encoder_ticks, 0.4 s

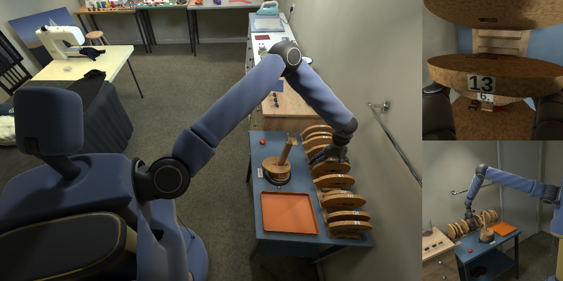R joints 132 51 106 88 33 21 45, 189 -1073 75, -4 -13 -99, 27 95 -14, 152, tips 0 -92 176, 15 86 179, -15 91 177. Torso joints 618. Base. Camera -281 -339 1060, 63 -9 -77, -20 -98 -5
3555,2630,3254,3049,2418,2285,2565,152,0,-92,176,15,86,179,-15,91,177,618,0,0,2048

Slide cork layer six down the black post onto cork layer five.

3584,2577,3207,3094,2443,2298,2567,143,0,-73,183,15,77,182,-15,73,182,618,0,0,2048
